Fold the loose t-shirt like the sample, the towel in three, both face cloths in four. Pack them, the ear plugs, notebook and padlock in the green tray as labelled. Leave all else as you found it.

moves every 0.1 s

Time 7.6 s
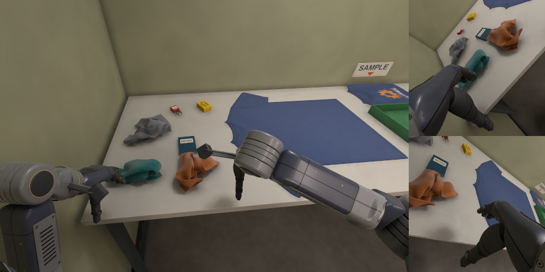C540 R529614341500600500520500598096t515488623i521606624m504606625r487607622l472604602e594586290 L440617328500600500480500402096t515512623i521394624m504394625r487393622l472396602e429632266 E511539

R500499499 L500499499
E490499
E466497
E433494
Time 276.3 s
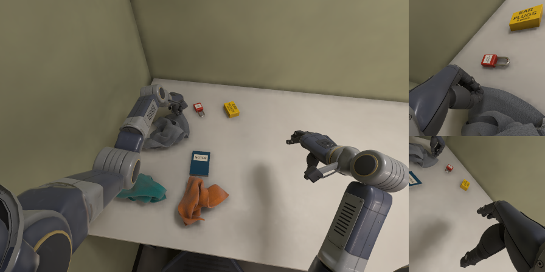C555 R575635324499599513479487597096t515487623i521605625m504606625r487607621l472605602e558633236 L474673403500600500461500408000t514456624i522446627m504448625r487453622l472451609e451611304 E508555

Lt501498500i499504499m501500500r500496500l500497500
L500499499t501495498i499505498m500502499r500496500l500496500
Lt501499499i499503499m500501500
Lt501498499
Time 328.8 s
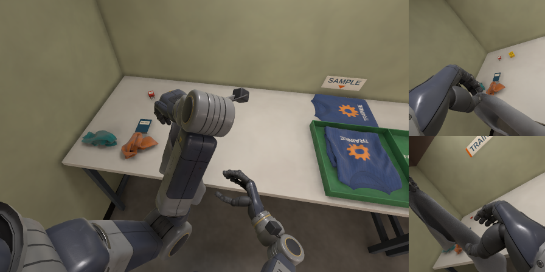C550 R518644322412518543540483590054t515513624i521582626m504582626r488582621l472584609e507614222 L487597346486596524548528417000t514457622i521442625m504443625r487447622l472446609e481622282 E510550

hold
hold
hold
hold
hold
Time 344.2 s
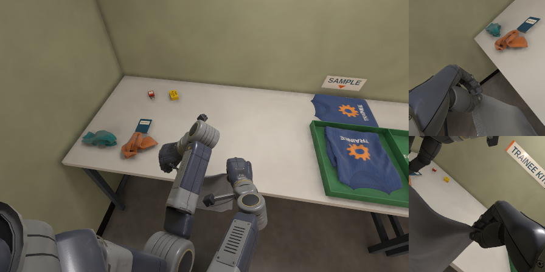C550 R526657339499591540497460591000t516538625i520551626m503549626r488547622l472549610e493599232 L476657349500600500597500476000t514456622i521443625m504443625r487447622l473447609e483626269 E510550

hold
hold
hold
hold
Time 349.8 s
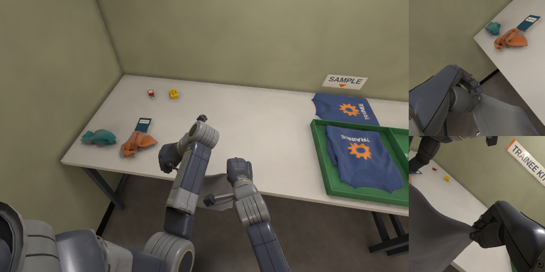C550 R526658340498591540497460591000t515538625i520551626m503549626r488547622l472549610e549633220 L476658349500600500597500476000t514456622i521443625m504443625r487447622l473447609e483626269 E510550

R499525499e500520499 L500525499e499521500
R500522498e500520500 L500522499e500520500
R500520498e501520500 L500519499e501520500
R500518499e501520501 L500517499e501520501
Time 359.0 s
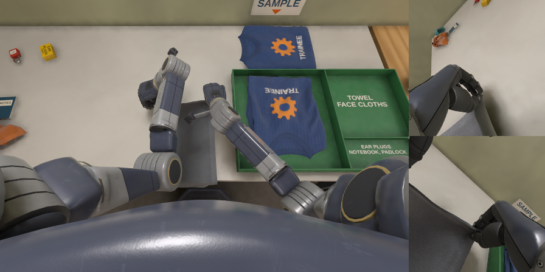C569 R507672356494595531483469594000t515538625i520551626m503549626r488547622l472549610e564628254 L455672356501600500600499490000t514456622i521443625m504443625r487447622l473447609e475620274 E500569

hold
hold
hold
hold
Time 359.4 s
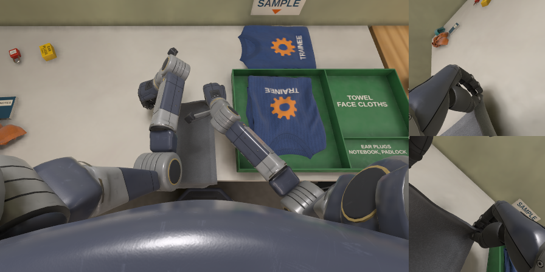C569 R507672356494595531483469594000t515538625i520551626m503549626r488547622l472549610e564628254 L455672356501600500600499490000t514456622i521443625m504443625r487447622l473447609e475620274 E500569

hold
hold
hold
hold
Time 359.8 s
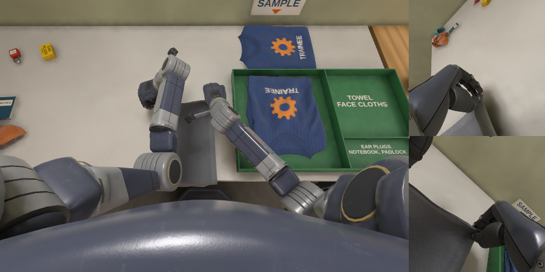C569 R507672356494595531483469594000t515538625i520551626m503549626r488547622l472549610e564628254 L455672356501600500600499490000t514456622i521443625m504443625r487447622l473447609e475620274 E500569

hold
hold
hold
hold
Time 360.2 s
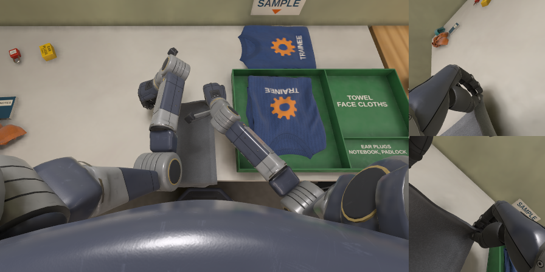C569 R507672356494595531483469594000t515538625i520551626m503549626r488547622l472549610e564628254 L455672356501600500600499490000t514456622i521443625m504443625r487447622l473447609e475620274 E500569

hold
hold
hold
hold
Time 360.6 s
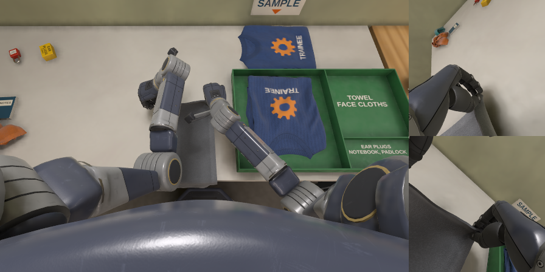C569 R507672356494595531483469594000t515538625i520551626m503549626r488547622l472549610e564628254 L455672356501600500600499490000t514456622i521443625m504443625r487447622l473447609e475620274 E500569

hold
R500500503 L500500503
R501501507 L501500508500501501500
R502501513 L502501513500502502500
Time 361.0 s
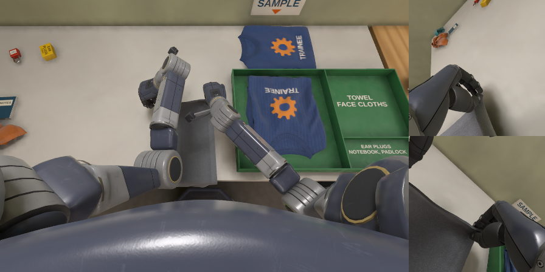C569 R508672357495595530483469594000t515538625i520551626m503549626r488547622l472549610e565628257 L455672358500600500599500490000t514456622i521443625m504443625r487447622l473447609e476619276 E500569

R502501517 L502502517500502502500
R502502518500501500500 L502502518501502501500
R502502517 L501502517501503501500
R501501514 L501501514
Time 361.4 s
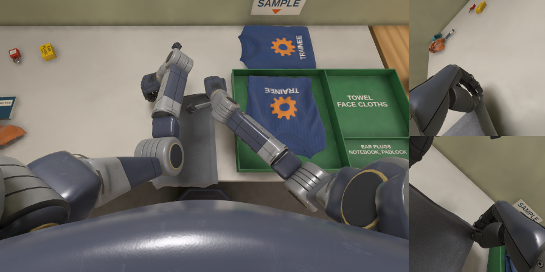C569 R508673365495595530484469594000t515538625i520551626m503549626r488547622l472549610e568625266 L456673365498600500599502486000t514456622i521443625m504443625r487447622l473447609e476615282 E500569

R501500510 L501500510501501501500
R501499504
hold
hold
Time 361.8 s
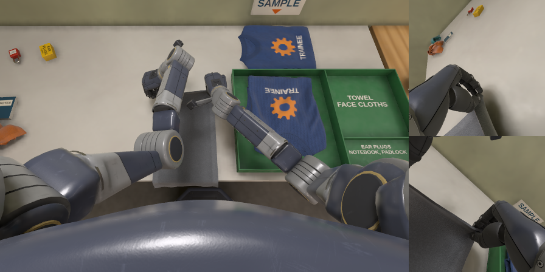C569 R509673368495595530484469594000t515538625i520551626m503549626r488547622l472549610e568625269 L456674368497600501599503485000t514456622i521443625m504443625r487447622l473447609e477614285 E500569

hold
hold
hold
hold
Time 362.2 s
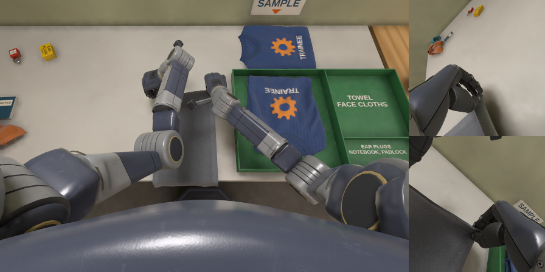C569 R509673368495595530484469594000t515538625i520551626m503549626r488547622l472549610e568625269 L456674368497600501599503485000t514456622i521443625m504443625r487447622l473447609e477614285 E500569

hold
hold
hold
hold
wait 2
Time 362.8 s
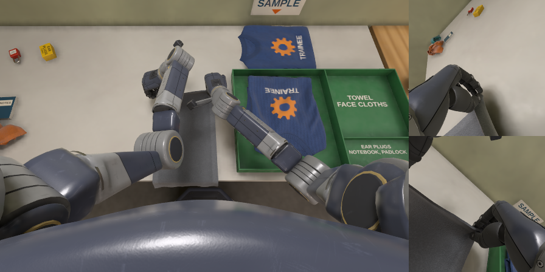C569 R509673368495595530484469594000t515538625i520551626m503549626r488547622l472549610e568625269 L456674368497600501599503485000t514456622i521443625m504443625r487447622l473447609e477614285 E500569

hold
hold
R500500505 L500499506499501501500
R500500512 L500500513499502501500
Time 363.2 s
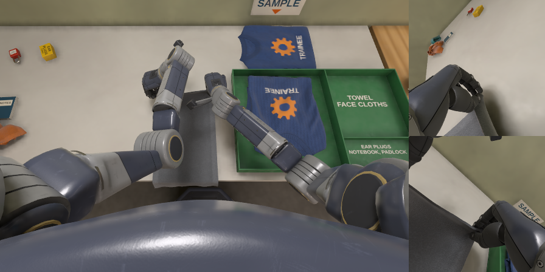C569 R509674369495595531484469594000t515538625i520551626m503549626r488547622l472549610e568624270 L456674369496600500599504485000t514456622i521443625m504443625r487447622l473447609e477613287 E500569

R501500515500501500500 L500499516500502500500
R501500514 L500500514500502500500
R500499507 L500499508
hold
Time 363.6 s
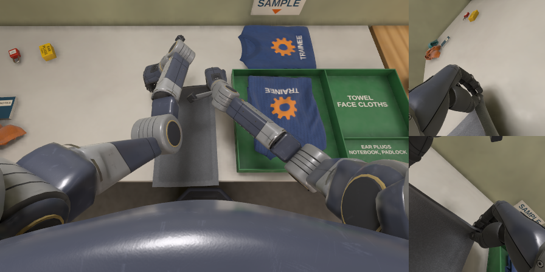C569 R509674374495595530485469594000t515538625i520551626m503549626r488547622l472549610e568622275 L456674375496600500598504482000t514456622i521443625m504443625r487448622l473447609e476609292 E500569

hold
hold
hold
hold
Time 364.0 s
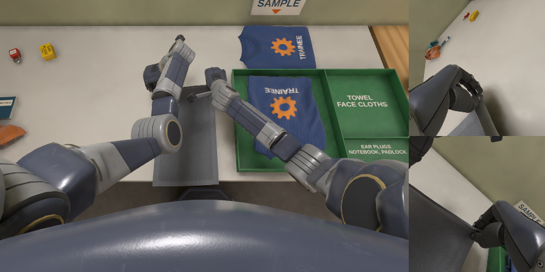C569 R509674374495595531485469594000t515538625i520551626m503549626r488547622l472549610e568622276 L457674375496600500598504482000t514456622i521443625m504443625r487448622l473447609e476609293 E500569

hold
R499500500
hold
R500499499
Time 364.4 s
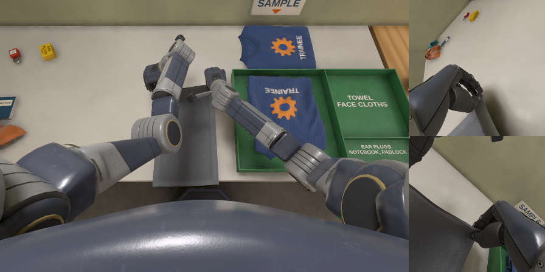C569 R509674375495595531485469594000t515538625i520551626m503549626r488547622l472549610e568622276 L457674375496600500598504482000t514456622i521443625m504443625r487448622l473447609e476609292 E500569

hold
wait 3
Re492503495
Re487506490
Re487506490
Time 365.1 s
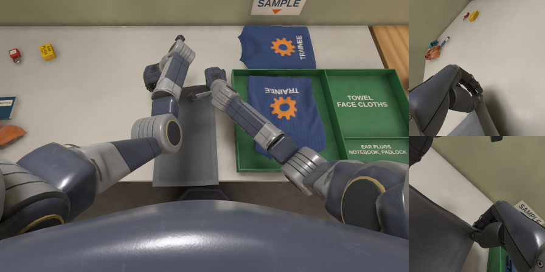C569 R509674375495595530485469594000t515538625i520551626m503549626r488547622l472549610e565624273 L456674375496600500598504482000t514456622i521443625m504443625r487448622l473447609e476609292 E500569

Re488505492
Re488503493
Re488503493
Re489503494
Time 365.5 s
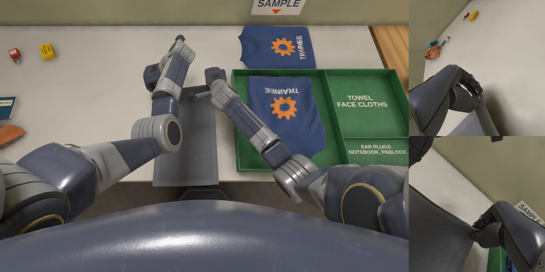C569 R509674375495595530485469594000t515538625i520551626m503549626r488547622l472549610e560626269 L457674375496600500598504482000t514456622i521443625m504443625r487448622l473447609e476609292 E500569

R500498497 L499498497
R500495493 L499495493
R501492489 L500493488
R501490484500499500500 L500490484500499499500
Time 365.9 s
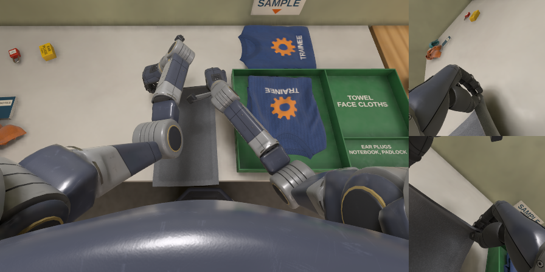C569 R509672372495595531485469594000t515538625i520551626m503549626r488547622l472549610e559627265 L456672373496600500598504482000t514456622i521443625m504443625r487448622l473447609e477611289 E500569

R500489481 L500489481501498499500
R500489480 L499489480501498500500
R500490480 L499490480500498500500
R500491480501500500500 L500491480500497500500
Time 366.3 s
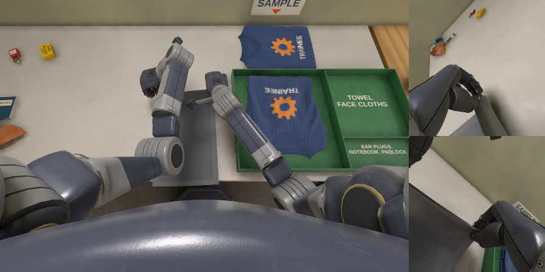C569 R509667364495595531484469594000t515538625i520551626m503549626r488547622l472549610e559628257 L456667365497600501599503485000t514456622i521443625m504443625r487448622l473447609e477616281 E500569

R500491480502500500500 L500492479499497500500
R500492479502500500500 L500492479499497500500
R500494478502500500500 L500493479500497500500
R500496478502500500500 L499496478500497500500e500506484
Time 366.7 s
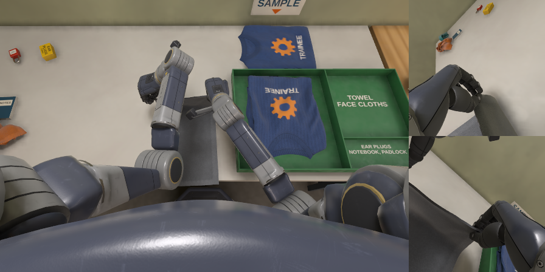C569 R509664355494594533484466593000t515538625i520551626m503549626r488547622l472549610e558629247 L456664356497600501599503490000t514456622i521443625m504443625r487448622l473447609e476619274 E500569

R500498478502500500500 L499498477500497500500
R500499478502500501500 L500498478500497500500
R500499477502500501500 L500499478500497500500
R500499477502500500500 L500500478499497500500
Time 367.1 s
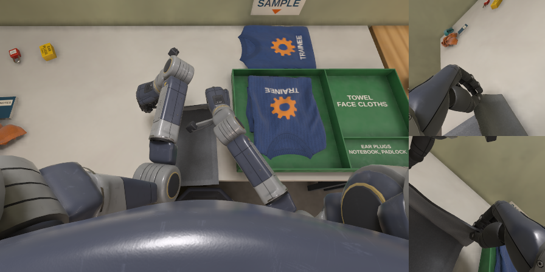C569 R509664346494593536484463592000t515538625i520551626m503549626r488547622l472549610e557628236 L456664347497600501600503494000t514456622i521443625m504443625r487448622l473447609e474623266 E500569

R500501478502500500500 L500501478499497500500
R500505478 L499503478500498500500
R500507479502500500500 L499507479500498500500
R500509480 L500509480500497500500
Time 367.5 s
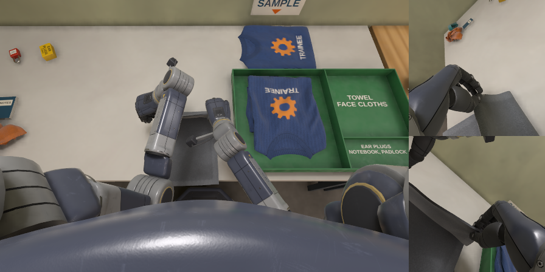C569 R509665337494592539484461591000t515538625i520551626m503549626r488547622l472549610e556625225 L456665337497600501600503498000t514456622i521443625m504443625r487448622l473447609e470625260 E500569

R500511480502500500500e499493481 L500510481500497500500
R500512481502500501500e497492481 L500511482500497500500
R500513482502500501500 L500513483499497500500
R500515484502500500500 L500515484499497500500
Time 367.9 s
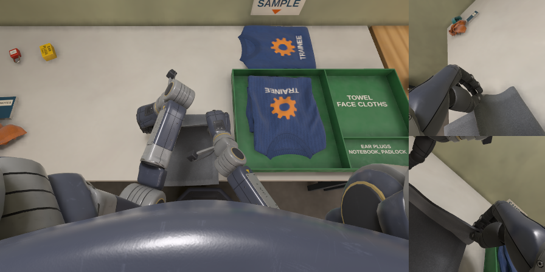C569 R509671329493591541485458589000t515538625i520551626m503549626r488547622l472549610e553622216 L456671330497600500600503502000t514456622i521443625m504443625r487448622l473447609e465627254 E500569

R500514486502500500500 L500514486500497500500
R500512489e494495492 L500512489
R500508493e500498497 L499508493500499500500
Re501500499 L500503497
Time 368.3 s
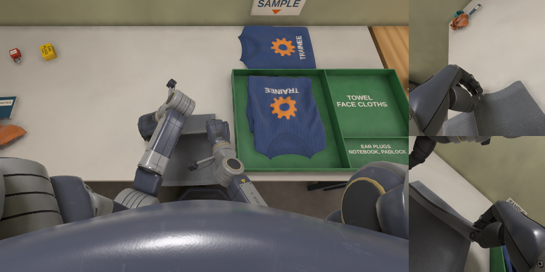C569 R509676325493590543485456589000t515538625i520551626m503549626r488547622l472549610e551620212 L456676325497600500600503506000t514456622i521443625m504443625r487448622l473447609e462628252 E500569

hold
R500500499
hold
hold
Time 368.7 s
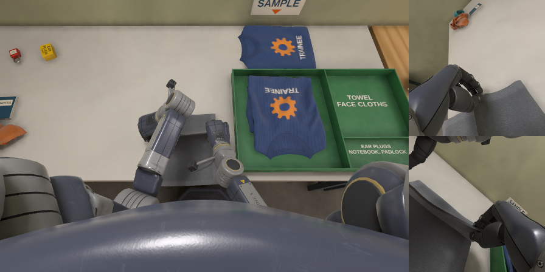C569 R509676324493590543485457589000t515538625i520551626m503549626r488547622l472549610e550620212 L456676325497600500600503506000t514456622i521443625m504443625r487448622l473447609e461628252 E500569

hold
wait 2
R500501497501500500500 L501502497
R500504495502500500500 L501504495500499500500
R501507493503500500500 L501506492
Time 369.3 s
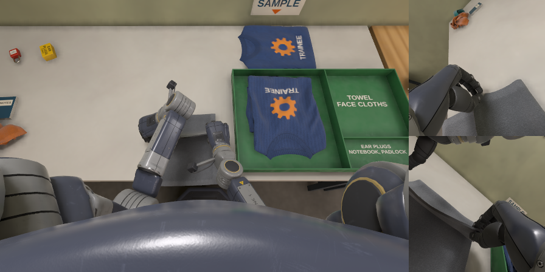C569 R509677324493589544485455588000t515538625i520551626m503549626r488547622l472549610e550619211 L456677324497600500600503506000t514456622i521443625m504443625r487448622l473447609e461628251 E500569

R501508492504500501500e511501500 L502509491500499500500
R501509492504500501500e515502503 L502510491
R500509492504500501500e519503506 L502510491500499500500
R500509493505500501500e518503508 L501511491499498500500
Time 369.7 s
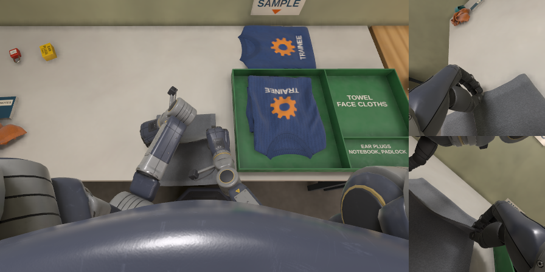C569 R509681321492587549485450585000t515538625i520551626m503549626r488547622l472549610e557620213 L457682321496600500600504508000t514456622i521443625m504443625r487448622l473447609e458628249 E500569

R501509493504500501500e515503508 L501511492
R501507495503500501500e511502506 L501508494500499500500
R500505496503500500500 L501506496
hold
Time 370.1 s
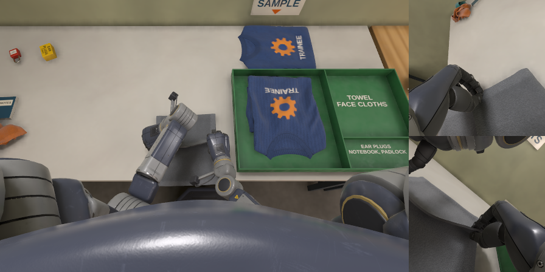C569 R509684319491584554486445582000t515538625i520551626m503549626r488547622l472549610e562621215 L457686318496600499599504509000t514456622i521443625m504443625r487448622l473447609e457629249 E500569

hold
R500500499
hold
Lt504479490
Rt502523491i500487495m502496497r499503500l500503500 Lt503486494i499511496m500506498r500499500l499498500
Rt500508496i501499498m501504498r499508500l500507500 Lt502499500i500504499m500501499r500495500l499494500
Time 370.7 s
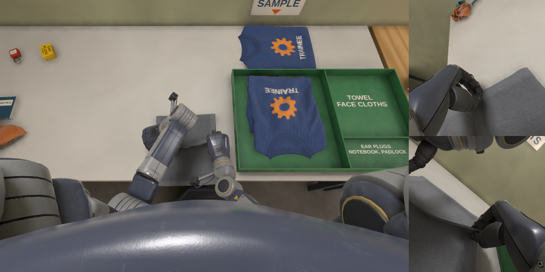C569 R509685319491584554486445582000t516538625i521551626m503550626r488548622l472549610e562621216 L457686318496600499599504509000t514456622i521443625m504443625r487447622l473447609e457629249 E500569

Rt499498499i500508500m501509499r500507499l499512501 Lt501508502i500499500m500498500r500493499l500493500
Rt499496500i499510500m500509500r500508500l500509500 Lt501510502i500498500m500498500l500494500
Rt499495501i499506499m500508501r500506500 Lt501509502m500498500r500497500
Ri500503499l501503499 L500500499t500504501m500499500l500498500
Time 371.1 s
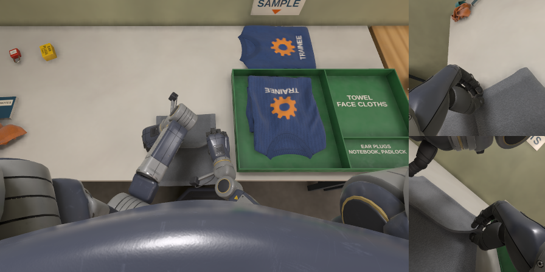C569 R509685319491584554486445582010t515535624i521561626m504560625r487558621l472560610e562621216 L457686318496600499599504509010t515466624i521441625m504441625r487441621l472439609e457629249 E500569

Rt500499500i500499499m500501500r500502500
Rt500496500i500503500m500502500r500505500l500505500 Lt500503500i500496500m500496500r500496500l500496500
Rt500495500m500503500r500506500l500505500 Lt500504500i500495500m500495500r500495500l500495500
hold
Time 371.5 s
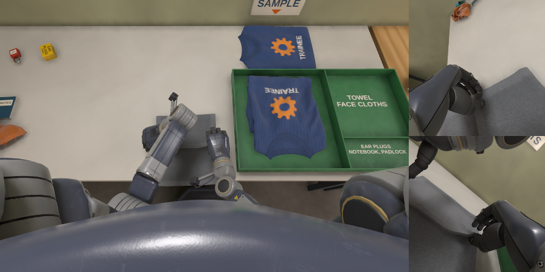C569 R509685319491584554486445582018t515530625i521563625m504563625r487564621l473566609e562621216 L457686318496600499599504509018t515470625i521437625m504436625r487436622l472434609e457629249 E500569

Ri500502500
Rt500497500i500504500m500503500r500503500l500503500 Lt500503500i500497500m500497500r500497500l500497500
Rm500503500l500503500 Lt500503500i500497500r500497500l500497500
hold
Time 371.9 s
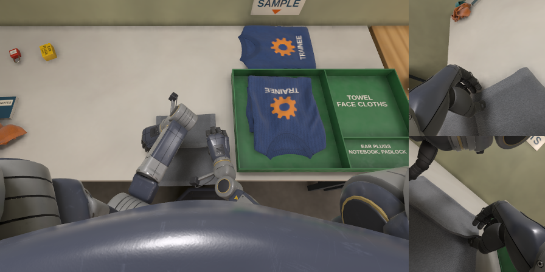C569 R509685319491584554486445582025t514527625i521567625m504567625r487567621l473569609e562621216 L457686318496600499599504509025t515473625i521433625m504433625r487433622l472431609e457629249 E500569

hold
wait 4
R500498496t501499500m500501500r500501500l500501500 L499497499t500501500m500499500r500499500l500499500
R501495493t501497500i500502500m500502500r500502500l500502500 L497494498500501500500t500502500i500499500m500498500l500498500
R502493490500500501500l500502500 L496490497501503500500r500499500
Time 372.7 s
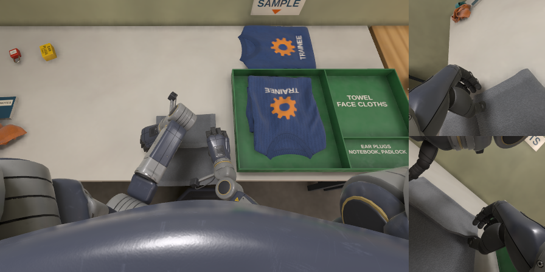C569 R509683317491584554486445582028t515525625i521568625m504568625r487569621l472571609e563620214 L456684318496600500600504508027t515474625i521432625m504432625r487432622l472429609e456629248 E500569

R502492487t500497500i500503500m500502500r500503500l500503500 L495488497501504500500t500502500i500498500r500498500l500498500
R501491486l500502500 L495487497500504499500m500499500
R501490487499500500500t500498500i500502500m500502500r500502500l500502500 L495487496500505500500t500502500i500497500m500498500r500498500l500498500
R501490488m500502500 L495487495500507501500i500498500
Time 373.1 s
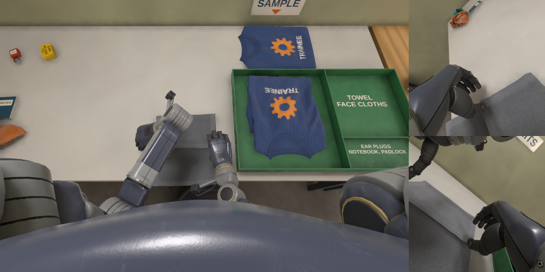C569 R510679312490584553486446583033t515523625i521571625m504571625r487572621l472573609e564617209 L454679317496600500600504501031t514476625i521430625m504430625r487429622l472427609e451629246 E500569

R501489489t500498500i500502500m500503500r500502500l500502500 L494487495500509502500t501503500i500497500m500497500r500497500l500497500
R501489490m500502500 L494487494500510503500m500498500r500498500
R501489490t500497500i500502500m500502500r500502500l500503500 L495488492501511503500t500503500i500498500m500497500r500497500l500497500
R501488490t500498500l500502500 L495488491501511502500
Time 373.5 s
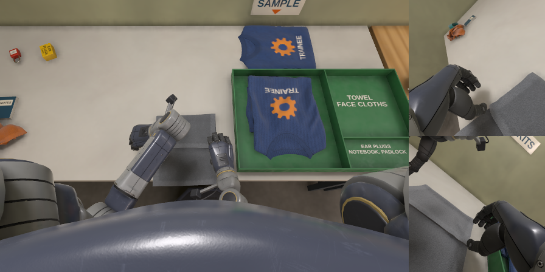C569 R511675307490584553486446583038t515521625i521573625m504573625r487574621l472576609e565614204 L451673314493600502599507485037t515479625i521427625m504427625r487426622l472424609e443628243 E500569

R501488490t500498500i500501500m500501500r500502500e499491488 L495488491500510502500t500502500i500498500r500498500
R501490493i500501500m500501500l500501500 L496490492500508502500
R501492496 L497493494500506502500i500499500
R500496497 L498496496500503501500
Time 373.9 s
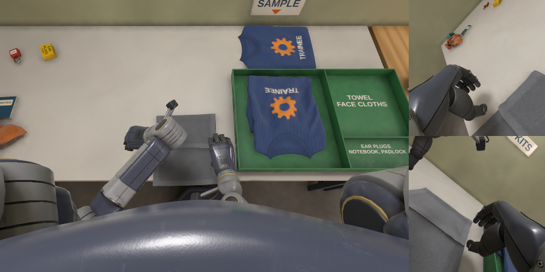C569 R511670305490584553486446583040t515520625i521574625m504574625r487575622l472577609e565611200 L450669312490599503596510474040t515480625i521426625m504426625r487425622l472424609e434627241 E500569

hold
hold
hold
B499500500
B493502500
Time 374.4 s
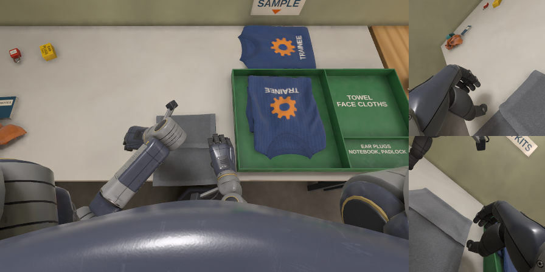C569 R511670304490584553486446583040t515519625i521574625m504574625r487575622l472577609e565611200 L449669311490600503596510474040t515480625i521426625m504426625r487425622l472424609e433627240 E500569

B482506500
B469509500
B458512501
B450515501
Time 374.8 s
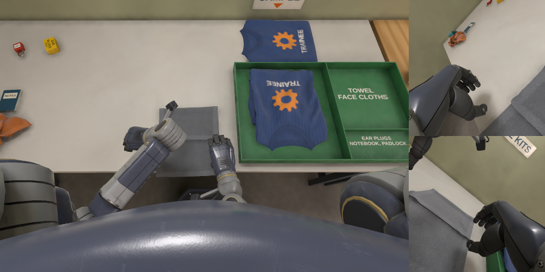C569 R511671303490584553486446583040t515519625i521574625m504574625r487575622l472577609e565610198 L449669310490599503596510474040t515480625i521426625m504426625r487425622l472424609e433626238 E500569

B444517500
B441518500
B442517501
B446516501
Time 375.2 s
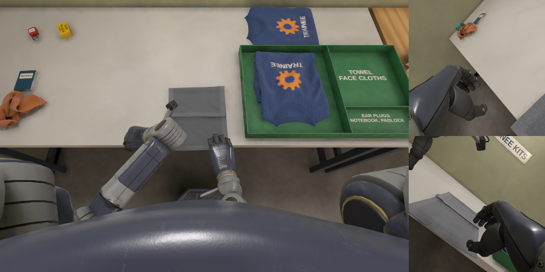C569 R511670305490584553486446583040t515519625i521574625m504574625r487575622l472577609e565611200 L450669312491600503596510474040t515480625i521426625m504426625r487425622l472424609e434627241 E500569

R501500501 L501500501 B452515501
B461512500
B472508500
B485504500
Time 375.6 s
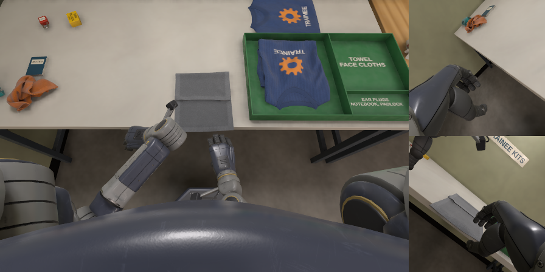C568 R511670305491584554486445583040t515519625i521574625m504574625r487575622l472577609e566611202 L450669312491600504596510474040t515480625i521426625m504426625r487425622l472424609e434627242 E500569

hold
hold
hold
hold
